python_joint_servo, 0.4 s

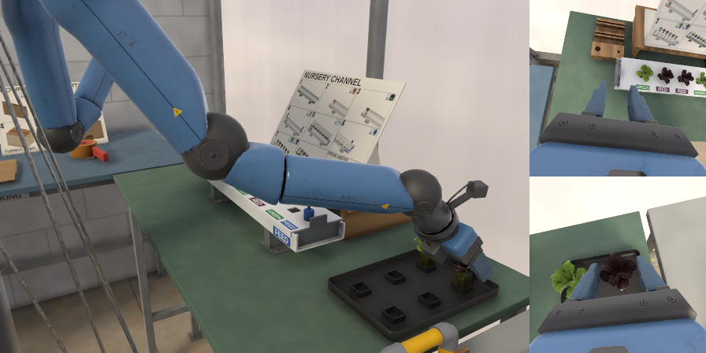R joints 24 28 53 22 -43 146, 693 -425 911, 67 -1 -75, -2 -100 0, 65. L joints 45 -3 136 31 -103 145, 415 395 1124, 64 -6 -77, -9 -100 1, 38. Torso joints 806. Base. Camera 45 -847 1321, 45 83 -33, 87 -48 -2
right.servo_j([0.419, 0.482, 0.927, 0.387, -0.757, 2.552])
right.gripper.move(0.065)
left.servo_j([0.789, -0.058, 2.382, 0.535, -1.805, 2.532])
left.gripper.move(0.038)
torso.move(0.806)
base.move(0.000, 0.000, 0.000)

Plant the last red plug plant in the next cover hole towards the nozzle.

right.servo_j([0.420, 0.449, 1.089, 0.350, -0.881, 2.603])
right.gripper.move(0.061)
left.servo_j([0.790, -0.058, 2.382, 0.536, -1.805, 2.531])
